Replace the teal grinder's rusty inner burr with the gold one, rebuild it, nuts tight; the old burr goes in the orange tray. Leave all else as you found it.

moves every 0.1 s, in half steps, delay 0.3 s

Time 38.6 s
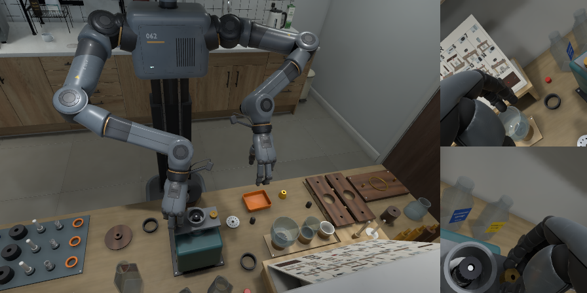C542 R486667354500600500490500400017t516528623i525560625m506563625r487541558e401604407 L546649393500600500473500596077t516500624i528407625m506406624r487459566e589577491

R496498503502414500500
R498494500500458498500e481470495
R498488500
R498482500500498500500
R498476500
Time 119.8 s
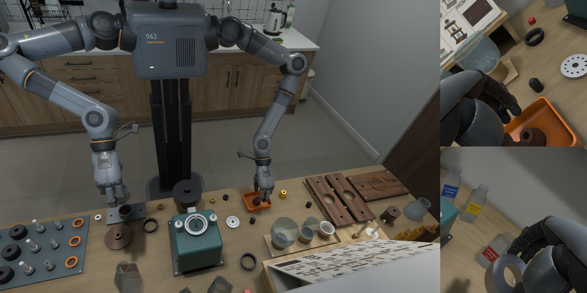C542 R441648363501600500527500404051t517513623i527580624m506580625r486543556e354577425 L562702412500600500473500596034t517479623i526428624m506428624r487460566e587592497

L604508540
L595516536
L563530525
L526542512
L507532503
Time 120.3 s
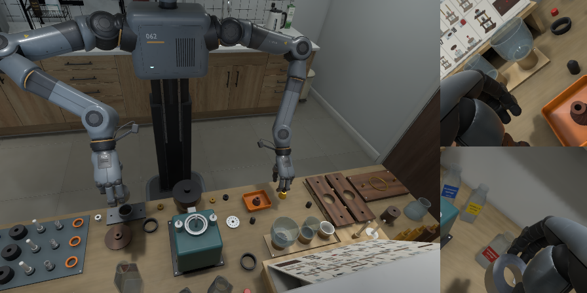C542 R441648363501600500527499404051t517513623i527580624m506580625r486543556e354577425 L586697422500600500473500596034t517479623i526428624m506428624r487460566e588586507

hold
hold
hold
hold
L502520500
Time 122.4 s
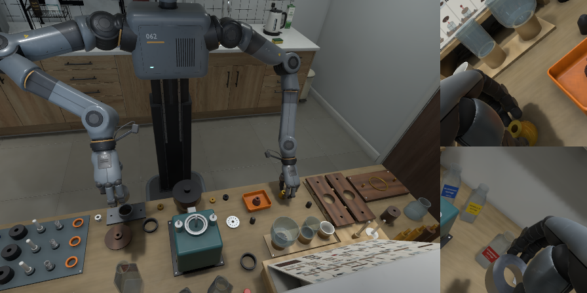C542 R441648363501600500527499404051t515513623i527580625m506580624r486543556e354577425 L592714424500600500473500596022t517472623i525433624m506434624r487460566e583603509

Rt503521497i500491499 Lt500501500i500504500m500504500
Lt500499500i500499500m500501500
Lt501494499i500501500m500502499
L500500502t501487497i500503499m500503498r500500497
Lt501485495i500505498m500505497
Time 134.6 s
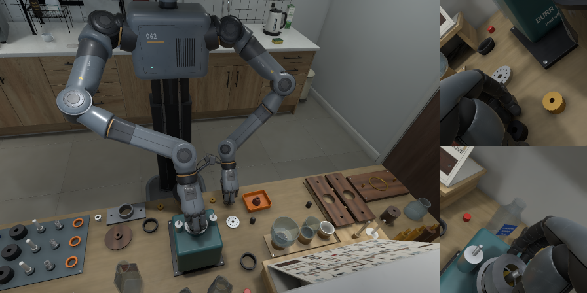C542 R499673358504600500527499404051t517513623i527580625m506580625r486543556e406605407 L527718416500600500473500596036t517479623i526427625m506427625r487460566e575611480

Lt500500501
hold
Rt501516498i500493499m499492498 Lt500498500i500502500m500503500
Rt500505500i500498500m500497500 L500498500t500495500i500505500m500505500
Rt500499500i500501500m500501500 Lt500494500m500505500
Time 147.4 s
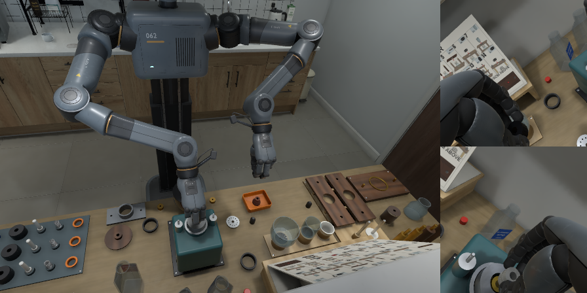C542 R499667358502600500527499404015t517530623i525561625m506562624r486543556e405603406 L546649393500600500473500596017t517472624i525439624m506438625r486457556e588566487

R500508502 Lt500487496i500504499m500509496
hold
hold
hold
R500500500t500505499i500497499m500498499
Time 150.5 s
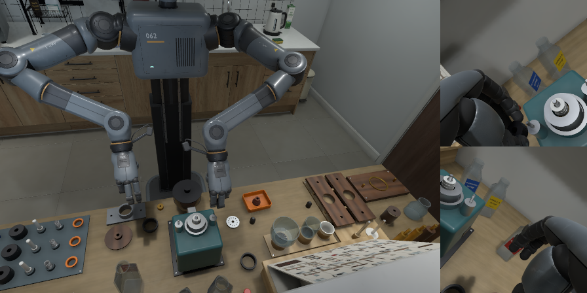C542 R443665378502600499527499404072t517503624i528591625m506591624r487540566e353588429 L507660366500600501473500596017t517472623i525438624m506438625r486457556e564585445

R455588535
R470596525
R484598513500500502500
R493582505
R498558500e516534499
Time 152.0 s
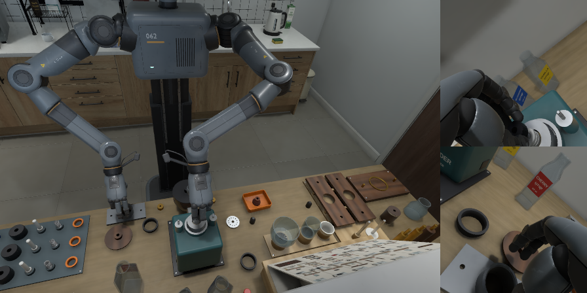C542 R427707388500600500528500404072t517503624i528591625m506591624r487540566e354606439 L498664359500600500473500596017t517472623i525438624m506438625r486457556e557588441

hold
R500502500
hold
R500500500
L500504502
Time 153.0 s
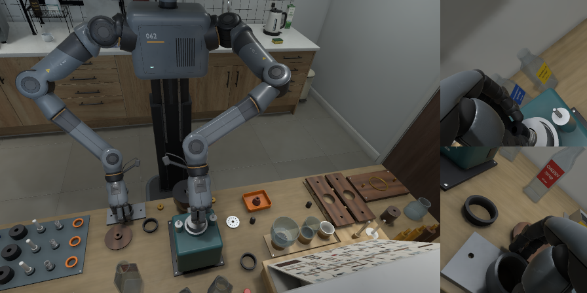C542 R427714389500600500528500404072t517503624i528591625m506591624r487540566e355610440 L498667359500600500473500596017t517471623i525438624m506438624r486457556e557589441

Rt500503500i500498500m500497500 Lt500491498i500503499m500508497
Rt500505500i500496500m500495500 L498500500t500497499i500501500m500503499
Rt500505500i500496500m500495500 Lt500501500i500499500m500499500
Rt500505500i500496500m500495500 L500498498t500501500i500498500m500498500
Rt500504500i500496500m500495500 L499500496t500501500i500498500m500498500
Rt500504500i500495500m500495500 L503500491t500502500i500497500m500498500
Rt500504500i500495500m500495500 L504500489t500505500i501493500m500494500r500501502
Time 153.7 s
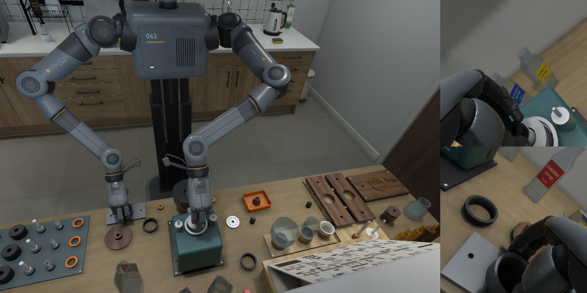C542 R427714389500600500528500404063t517507624i527587625m506586624r487540566e355610440 L498667359500600500473500596020t517473624i525437625m506436625r486457556e556589441

Rt500504500i500495500m500500501 L508500485t500511500i501488500m500489500r500501505
Rt500499500i500495500m500501500 L509500480t500516499i501485500m500485500r500503506
Rt500506500i500497500m500496499 L509502478t500520498i502483500m500483500r500502506
Rt501514498i500494499m500492498r500500497 L509502478t500520498i501486500m500485500r500501505
Rt501521497i499492499m500490498 L507502483t500513499r500500504
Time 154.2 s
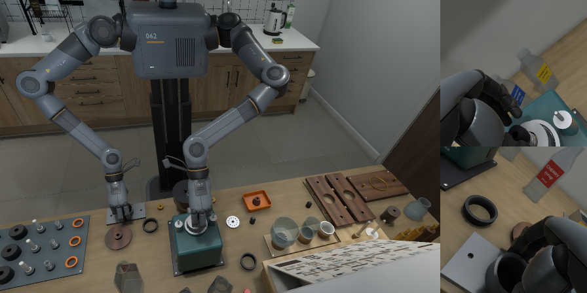C542 R427714389500600500528500404054t517511624i527581625m506582625r487540566e355610440 L499667356500600500473500596040t517484624i526427625m506427625r487459560e555589440

Ri499492499r500500497 L508500485t500499501
Rt501521497i499489499m500489498r500500497 L515500490t500493501
Rr500500497 L519500493t500492501e504492499
Rr500500497 L524500486t499490501
L523498478t499489501
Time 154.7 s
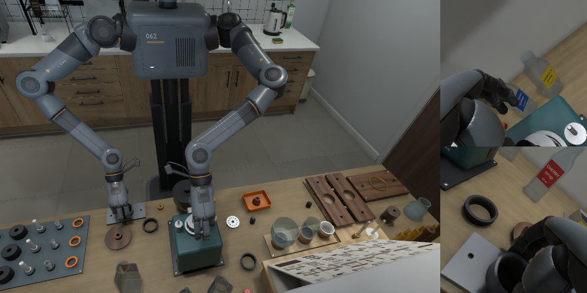C542 R427714389500600500528500404051t516513623i527580625m506580624r487540563e355610440 L501667351500600500474500596078t517504623i527411625m506410625r487460566e554590439

Rt502521497i499490499r500501497 L516500471500498500500t500487501
L501500469t503487501
L486500476t504489501
Rt503521497r500501499 L477500485t503495500
L477498496t501503500
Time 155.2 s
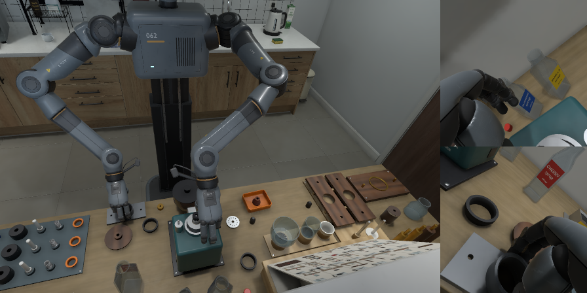C542 R427714389500600500528500404051t516513623i527580625m506580624r487541559e356610440 L506667348500600500473500596070t514497623i527411625m506410625r487460566e553589438

L478498503t500506500
L483500509t499507500
L484502517t499507500
L492502526t499508500
L499502531t499511499
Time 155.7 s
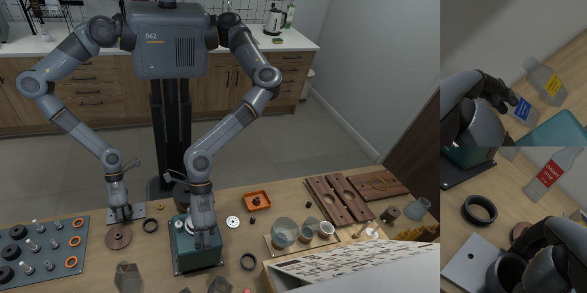C542 R427714388500600500528500404051t517513623i527580625m506580624r487542557e355610440 L500667345500600500473500596064t517491624i527411625m506410625r487460566e548590436

L513502528t497513499e522494511
L524502523t495514498e524492510
L530502509t493510498e517494507
L534502499t491504499
L531502489t493498500
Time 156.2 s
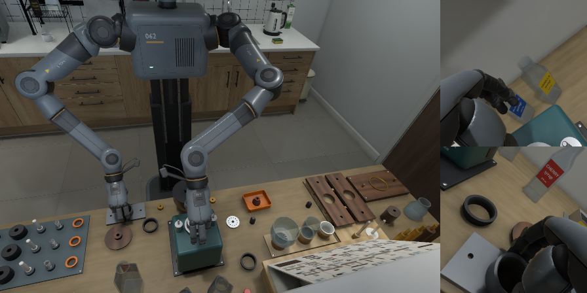C542 R426714388500600500528500404051t517513623i527580625m506580624r487542557e355610440 L499667350500600500473500596070t522497624i527411625m506410625r487460566e552589438

L523500482t494494500
L509500478t497491500
L499500478t501491501
L489500483t503493501
R496500501 L480498487t505494501
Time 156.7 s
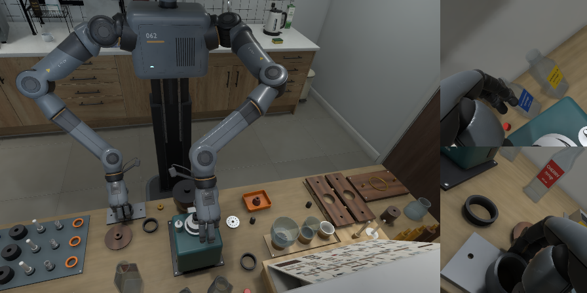C542 R427714389500600500528500404051t517513623i527580625m506580624r487542557e356610440 L505667349500600500473500596077t512504622i527411625m506410625r487460566e553589439

L475500494t506496501
L472500500t508498501
L473500508t509502501
L478502516t508505500
L489502522t506508500
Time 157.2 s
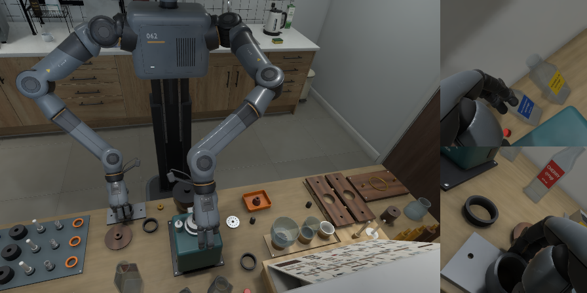C542 R427714389500600500528500404051t517513623i527580625m506580624r487542557e355610440 L503667345500600500473500596064t511491623i527411625m506410625r487460566e549590437

R502498502 L502502526t503510500
R502498502 L512502522t499511500e520494509
L519504519t496511499e520492509
R502500500 L518504511t494508499
L515502506t493505499
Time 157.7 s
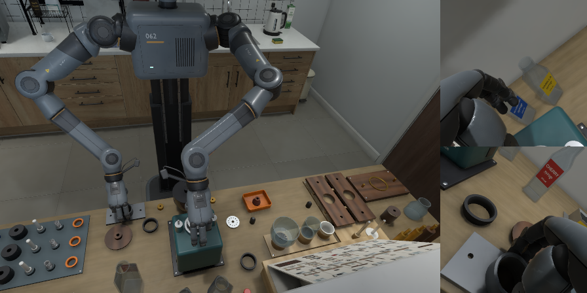C542 R426714389500600500528500404051t517513623i527580625m506580624r487542557e355610441 L499667348500600500473500596065t524492624i527411625m506410625r487460566e551590437

Lt492501500
Lt491497500
Lt491495500
Lt492492500
Rt501521497m500490498r500501499 L508502497t494491500
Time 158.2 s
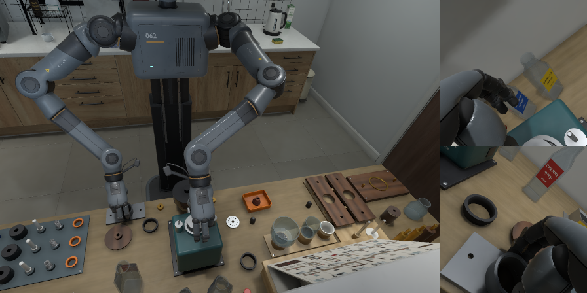C542 R426714389500600500528500404051t517513623i527580625m506580624r487542557e355610440 L500667351500600500473500596078t521505623i527411625m506410625r487460566e553589438

Lt495490500
Lt496489500
R500482500 L515500494t497488500
R500454498 L525500492t498487500
R501424496e476446488 L531500489t498486500
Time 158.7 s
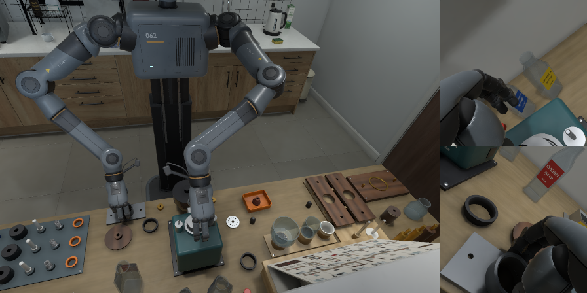C542 R427714389500600500528500404051t517513623i527580625m506580624r486543556e356610440 L500667351500600500473500596076t515503623i527411625m506410625r487460566e552589438

R505400495e472430486 L531500481t499485500
R506390487e474426490 L522500474t501484500
R508390474e482426487 L504500475t505488501
R509396464 L491500479t504495501
R513402455 L484498486t503506501
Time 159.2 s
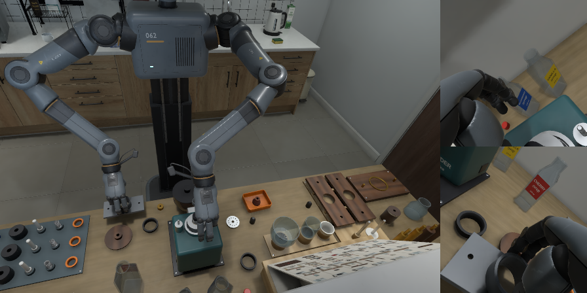C542 R427696389500600500528500404051t516513623i527580625m506580624r486543556e349596438 L505667350500600500473500596068t511495623i527411625m506410625r487460566e554589439

R518404447500502500500 L483498495t502509500
R525406441 L484498499
R526410437 L483500507t501509500
R526412437 L484502513t501509500
R520420444e516470473 L487502520t501511500
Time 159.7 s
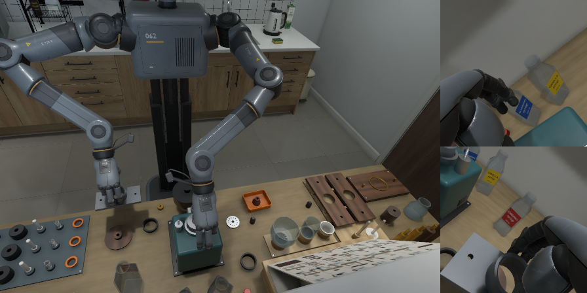C542 R430669377500600500527500404051t516513623i527580625m506580624r486543556e349581433 L502667345500600500473500596063t516489624i527411625m506410625r487460566e549589436

R514436459e515476477 L492502528t501513499
R508456474498502500500e512484484 L502504528t499516499
R507478493 L514504526t496517498
L525502518t494513498
L534502509t492508498
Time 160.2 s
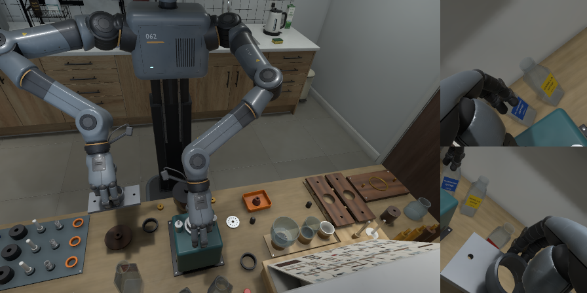C542 R436649362500600501527500404051t516513623i527580625m506580624r486543556e352574427 L498667347500600500473500596064t522491624i527411625m506410625r487460566e550590437

L532500497t492501499
L526500488t493496500
R500498498 L513500482t495492501
L503500479t499490501
L493500481t502491501
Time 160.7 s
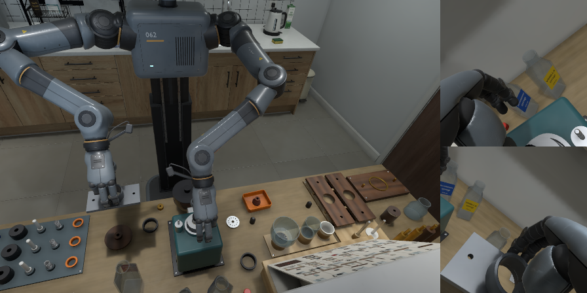C542 R437648362500600500527500404051t516513623i527580625m506580624r486543556e353574427 L504668350500600500473500596082t516509622i527411625m506410625r487460566e554589439

R498498500 L485498484t505491501
R496498501 L476498490t506493501
L473500498t507495501
L473500506t509498501e491498493
L476500514t508503500
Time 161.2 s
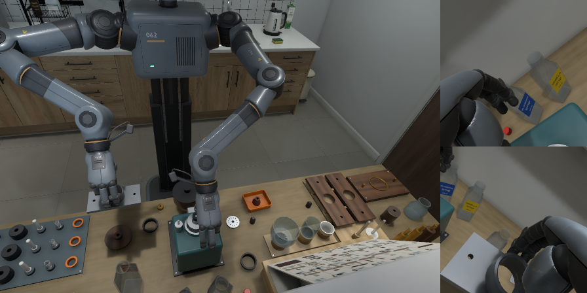C542 R437648361500600500527500404051t516513623i527580625m506580624r486543556e353574427 L504668345500600500473500596070t509497622i527411625m506410625r487460566e550590437

L485500521t506506500
R503496504 L498500525t504508500
R505496503 L512500522t501508500
L517502520t497509500
R504498501 L525502514t494508500
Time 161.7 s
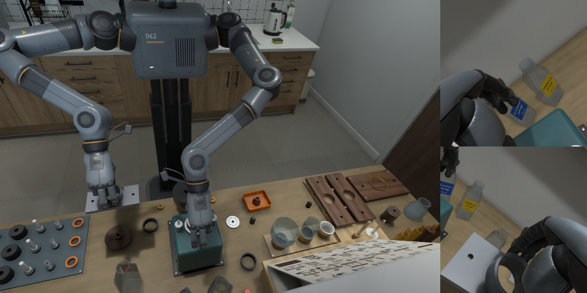C542 R436648361501600500526500404051t516513623i527580625m506580624r486543556e352574427 L498667347500600500473500596064t521491623i527411625m506410625r487460566e550590437

L530502507t493506500
L534502499
R504496501 L533502489t491497500
L525500482t490491501
L516498475t489486501
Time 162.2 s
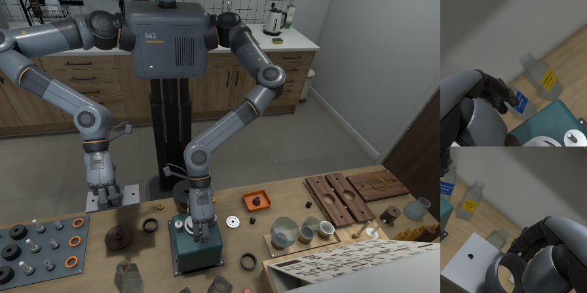C542 R436648362501600500526500404051t516513623i527580625m506580624r486543556e353575427 L501668350500600500473500596078t525505623i527411625m506410625r487460566e553589439

R499500496 L501498469t493483501
L484502476t499485500
R494500499 L476502488t503491500e480498489
L476498500t504496500
L481496507t505503501
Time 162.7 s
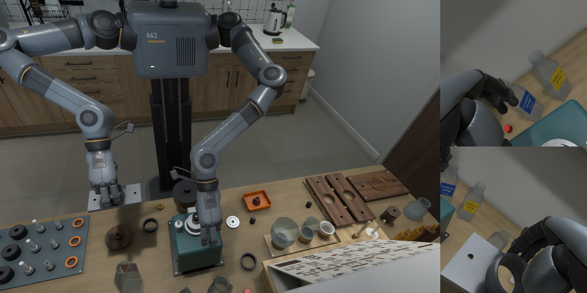C542 R438648361500600500527500404051t516513623i527580625m506580624r486543556e353575427 L505668346500600500473500596070t511496623i527411625m506410625r487460566e551590438

L486498514t504506501
L491500518t504509501
R502498500 L499502522t503512500
L506502525t501515500
L512504524t498517499
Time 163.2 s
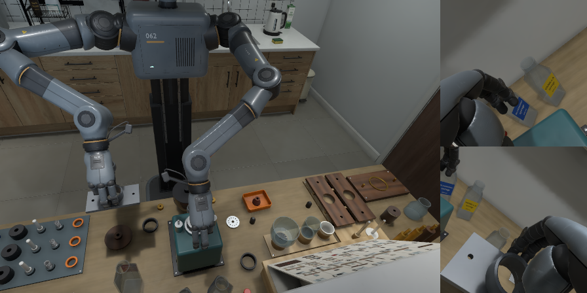C542 R437648361500600500527500404051t516513623i527580625m506580624r486543556e352574427 L499667346500600500473500596060t516486624i527411625m506410625r487460566e549589436

Rt503521497 L517504520t494518498
R507494505 L518502513t491515498
L517502505t490508498
Lt491501499
Lt494496500
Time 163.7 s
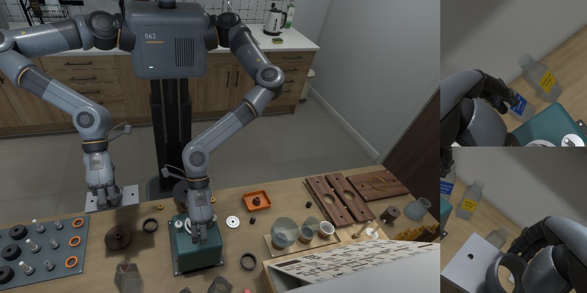C542 R436648362501600500526500404051t517513623i527580625m506580624r486543556e352575427 L499668350500600500473500596075t523502623i527411625m506410625r487460566e552590438

R496500499 L506498497t496494500
L514498498t499492501
R500498500 L521498493t500490501
R502498500 L522498484t501489501
L515498479t502488501
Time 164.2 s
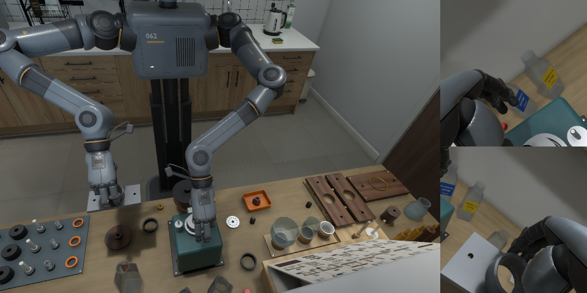C542 R437648362501600500527500404051t517513624i527580625m506580624r486543556e353575427 L501668351500600500473500596079t513506622i527411625m506410625r487460566e553590439

L502500477t504489501
L491500479t505492501
L481498485t505496500
L479498493t505499500e482496489
L482498501t504502500
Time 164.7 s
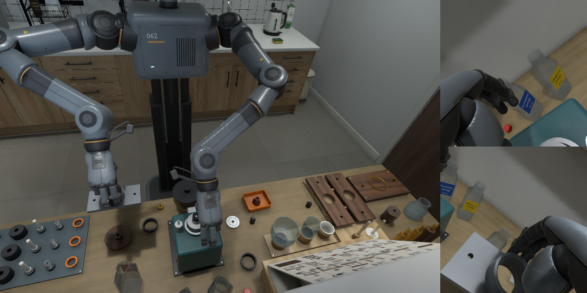C542 R437648361500600500527500404051t517513624i527580625m506580624r486543556e353575427 L505668347500600500473500596067t513493623i527411625m506410625r487460566e552590438

R502496502 L485498506t502504500
L486500512t501506500
L491500518t500507500
L496502523t500510500
L502502524t500514500
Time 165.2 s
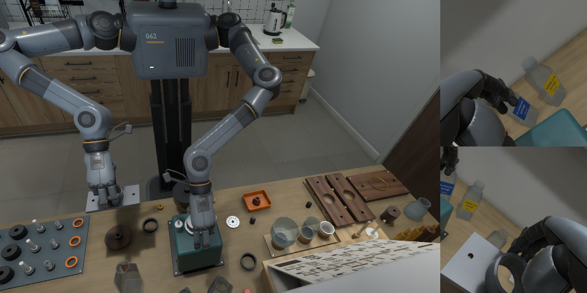C542 R437648361500600500526500404051t517513624i527580625m506580624r486543556e353575427 L500668345500600500473500596062t518489623i527411625m506410625r487460566e549589436

L510502525t498518500
Rt501521497i500490499 L514502522t495522499
L511504519t492526498
Lt490529497
R503494508 L509504517t488531496
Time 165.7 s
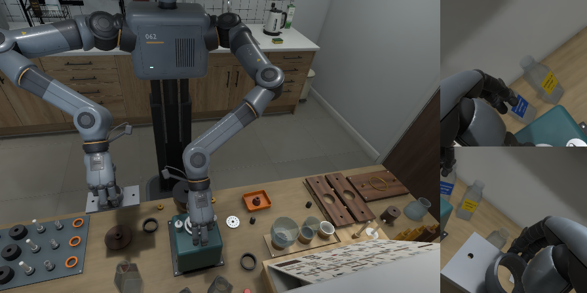C542 R436648361501600500526500404051t517513624i527580625m506580624r486543556e352575427 L500667348500600500473500596055t524482624i527411625m506410625r487460566e552589438

Lt486532495
Lt484532494
R505492507 L513504520t483531493
Lt482530493
Lt481526493
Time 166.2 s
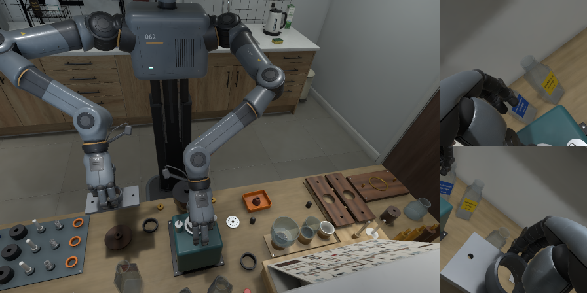C542 R436649361501600500526500404051t517513623i527580625m506580624r486543556e352575427 L500667348499600499472501596060t525487624i527411625m506410625r487460566e552589438

L510502511t489511499i499506500m500506500
L504496489t492502500i499511500m500511500
L504486489502498500500t494499500i499512500m500512500
R501496506 L506476511500488500500i500505500m500505500
L503480534500478500500t497496499i500504500m500504500e515490506
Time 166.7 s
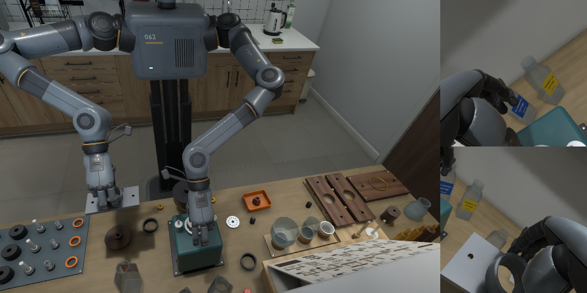C542 R436648361501600500526500404051t517513623i527580625m506580624r486543556e353575427 L499667347499600500471500596060t523490624i527414625m506413625r487460566e550590437

L497492545500472500500t499504500i500501500e511496504
R496498501 L494502541500470498500t500497500i500505500m500506499r500500499
L493510535500468498500t500498500i500501500m500501500r500500501
L494512525500468500500t500495500
L497514517502468500500t500496500i500501500m500500499r500500501
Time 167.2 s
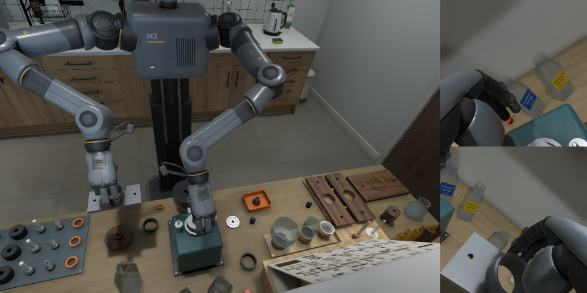C542 R437648362500600500527500404051t517513623i527580625m506580624r486543556e353575427 L500664353499600500454500589049t517489624i526423625m506423625r487460566e551589438

L500514512502472500500t500490499i500504499m500504499r500499498
R502498500 L502512510500478500500t500498500i500499500m500499500r500499500
L501508508500486500500m500498501
Lr500500501
R502498502
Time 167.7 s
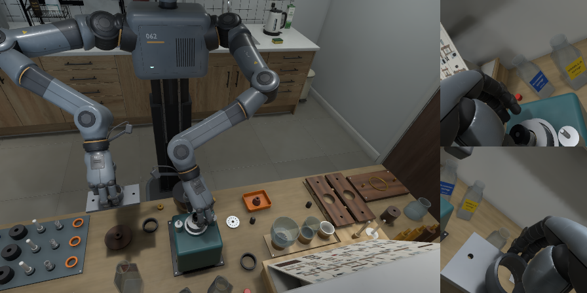C542 R436648362500600500526500404051t517513623i527580625m506580624r486543556e352575427 L499667358500600500432500573037t517480623i526427624m506427624r487460566e546594436

hold
hold
Lt500494500i500505500m500505500
hold
Lt500494500i499505500m500505500
